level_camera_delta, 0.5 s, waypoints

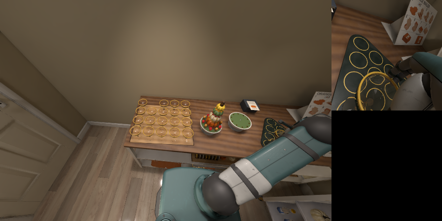R 810 695 353, 0 100 0, 90 0 44, 75, tips 15 2 125, 21 94 126, 4 91 125. Base. Camera 858, 0 77 64, 100 0 0

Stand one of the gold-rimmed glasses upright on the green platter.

R500530495500500500486t501517500i500488501m500493499
